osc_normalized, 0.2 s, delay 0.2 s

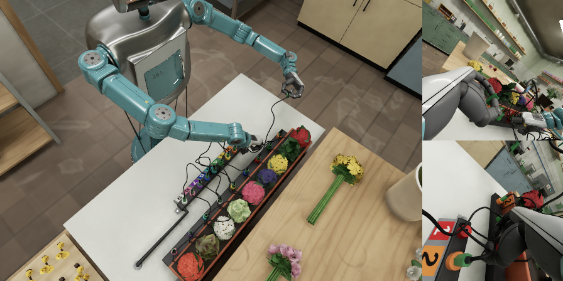R 596 57 897, 12 -6 -99, 42 91 0, 12, tips 18 28 106, 17 66 108, 6 44 74. L 570 323 1025, 8 -99 -10, -100 -8 -1, 1, tips 17 -35 107, 19 -57 109, 6 -45 63. Base. Camera 790 -507 1945, -30 40 -87, 74 67 5

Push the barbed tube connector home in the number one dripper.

[0.001, -0.001, -0.004, 0.000, 0.000, 0.000, 0.75, 0.000, 0.000, 0.000, 0.000, 0.000, 0.000, 0.000, 0.000, 0.000, 0.000, 0.000, 0.000, 0.000, 0.000, 0.000, 1.00, 0.000, 0.000, 0.000, 0.000, 0.000, 0.000, 0.000, 0.000, 0.000, 0.000, 0.000, 0.000]
